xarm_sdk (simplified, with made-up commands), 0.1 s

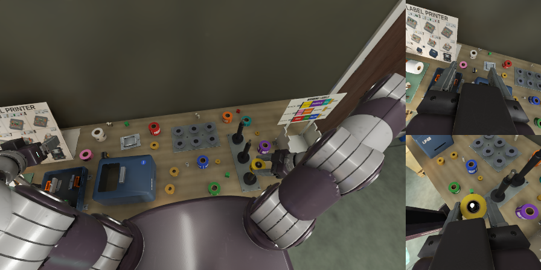R 280 -280 182, 35 61 -71, 86 -51 -1, 54. L 385 431 377, 79 8 -61, 9 -100 0, 72. Base. Camera 9 -12 900, 53 -9 -85, -16 -99 0
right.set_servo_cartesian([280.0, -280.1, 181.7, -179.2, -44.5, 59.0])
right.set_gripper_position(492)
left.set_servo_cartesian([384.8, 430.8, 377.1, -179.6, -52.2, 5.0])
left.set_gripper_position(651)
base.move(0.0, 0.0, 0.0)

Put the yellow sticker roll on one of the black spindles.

right.set_servo_cartesian([280.6, -280.1, 165.2, -179.4, -44.0, 59.1])
right.set_gripper_position(439)
left.set_servo_cartesian([385.0, 431.1, 376.8, -179.6, -52.3, 5.1])
